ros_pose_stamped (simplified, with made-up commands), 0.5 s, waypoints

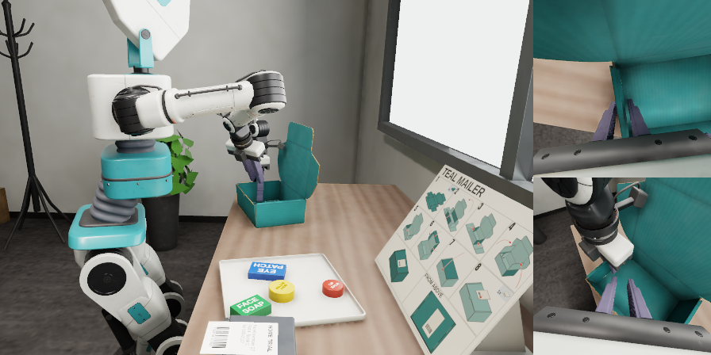R 433 40 902, 39 40 -83, 61 -79 -9, 24. L 465 127 804, -1 0 -100, -1 -100 0, 26. Base. Camera 57 -1207 1249, 30 92 -26, 95 -31 1
right_pose: {position: {x: 0.4333, y: 0.0399, z: 0.9022}, orientation: {x: -0.910, y: -0.296, z: -0.259, w: 0.134}}
right_gripper: {position: 0.0240}
left_pose: {position: {x: 0.4648, y: 0.1270, z: 0.8039}, orientation: {x: -1.000, y: 0.005, z: 0.003, w: 0.001}}
left_gripper: {position: 0.0262}
base: {forward: 0.0000, left: 0.0000, turn_left: 0.000}

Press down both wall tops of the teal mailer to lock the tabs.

right_pose: {position: {x: 0.4527, y: -0.0774, z: 0.8934}, orientation: {x: -0.991, y: -0.095, z: -0.085, w: 0.044}}
left_pose: {position: {x: 0.4648, y: 0.1271, z: 0.8033}, orientation: {x: -1.000, y: 0.005, z: 0.003, w: 0.001}}
